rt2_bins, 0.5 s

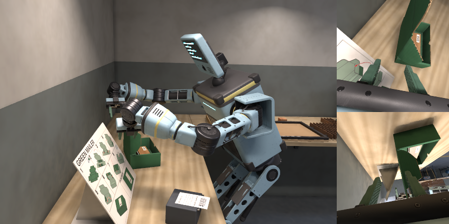R 640 -244 194, -4 77 -64, -100 -5 0, 55. L 619 136 203, 4 -64 -77, -100 -6 0, 55. Base. Camera 734 1325 631, -24 -94 -25, -97 24 3

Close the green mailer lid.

0 127 149 108 128 127 131 127 129 110 106 128 127 127 127 128 128 128
